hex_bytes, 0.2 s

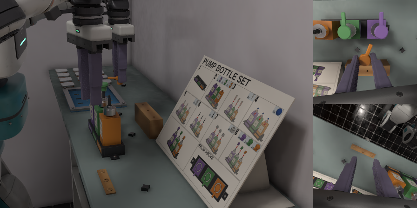R -144 280 840, 0 100 0, -58 0 82, 37. L -107 320 1159, 0 100 0, -45 0 89, 27. Base. Camera 509, 1 33 94, 100 -2 0

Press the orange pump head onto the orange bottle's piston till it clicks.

800800800800800800B6393764F6FB7FB7FE653E0F800800800
